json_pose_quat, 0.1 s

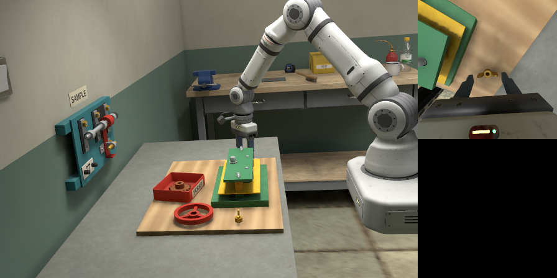R 496 -312 55, 0 0 -100, 57 -82 0, 64. Base. Camera 389 1242 589, 15 -95 -29, -99 -13 -8
{"arm": {"position": [0.496, -0.312, 0.055], "rotation": [0.002, -0.954, -0.299, 0.001], "gripper": 0.064}, "base": [0.000, 0.000, 0.000]}

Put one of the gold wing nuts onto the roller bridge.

{"arm": {"position": [0.496, -0.312, 0.039], "rotation": [0.002, -0.954, -0.298, 0.001]}}
